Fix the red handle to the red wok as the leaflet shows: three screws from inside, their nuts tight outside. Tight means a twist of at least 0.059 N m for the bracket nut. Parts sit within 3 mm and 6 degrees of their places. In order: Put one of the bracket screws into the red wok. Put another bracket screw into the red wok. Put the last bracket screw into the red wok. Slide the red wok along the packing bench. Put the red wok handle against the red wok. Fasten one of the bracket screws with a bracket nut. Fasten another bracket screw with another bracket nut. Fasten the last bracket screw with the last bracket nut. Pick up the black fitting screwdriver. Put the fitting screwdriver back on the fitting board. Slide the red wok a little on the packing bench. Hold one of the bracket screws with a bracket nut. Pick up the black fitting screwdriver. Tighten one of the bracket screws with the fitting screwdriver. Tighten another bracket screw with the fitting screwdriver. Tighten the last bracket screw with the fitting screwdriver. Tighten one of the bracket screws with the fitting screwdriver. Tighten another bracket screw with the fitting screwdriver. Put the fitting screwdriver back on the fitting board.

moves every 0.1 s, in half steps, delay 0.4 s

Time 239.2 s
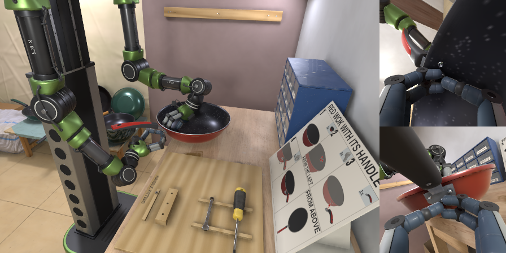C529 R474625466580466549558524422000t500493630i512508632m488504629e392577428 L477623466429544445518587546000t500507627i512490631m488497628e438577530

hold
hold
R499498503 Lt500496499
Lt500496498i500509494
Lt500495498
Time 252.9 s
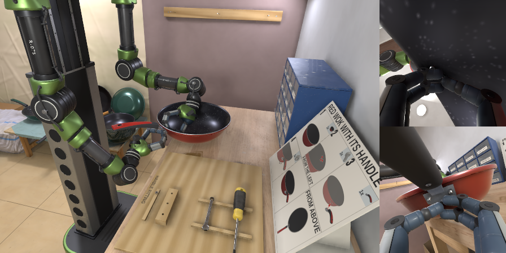C529 R475625467580466549558524422000t500493629i512508632m488502628e392577428 L477621466424534445557576469000t500507628i512492631m488496628e430577534

L496498502425538454500
L495498503425538454500
L495500503425538454500
L497500504425540454500
L497500504428538457500
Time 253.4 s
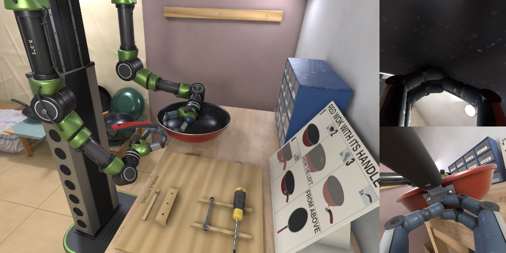C529 R475625467580466549558524422000t500493629i512509632m488502628e392577428 L476621467420530449559533427000t500506628i512491631m488497628e431577533

Rt500506497i500489493 L497500504433536461500
L496500502441532466500
L496500502451526472500t500495498i500506497m500501500
L496500502463520478500t500498499i500504498m500498501
Lt500497499i500505498m500499501
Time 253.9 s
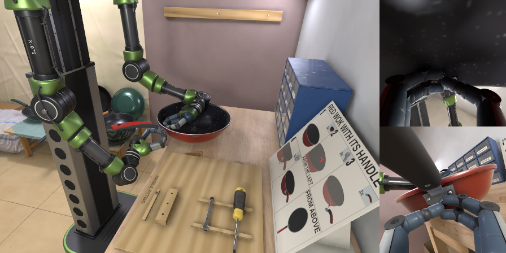C529 R475625467580466549558524422000t500494628i512509633m488502628e392577428 L476621467416532455537473411000t500506628i512492631m488497628e440577530

hold
Rt500505497 Lt500496498
Lt500495497i500505497m500501499
L497500499500500500500i500506497m500502499
Lt500494496
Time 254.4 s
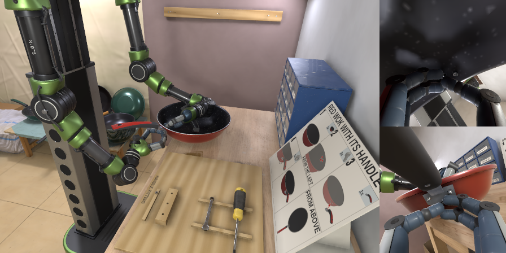C529 R475625467580466549558524422000t500493628i512509633m488502628e392577428 L476621468415534460510436424000t500506629i512492631m488496629e447577528

Lm500502499
Rt500505498i500489492 Lt500498499i500503499m500501500
L498500501500502500500t500501500i500499500m500499500
Lt500502500i500498500m500497500
L498500501500500500500t500504500i500496500m500496500
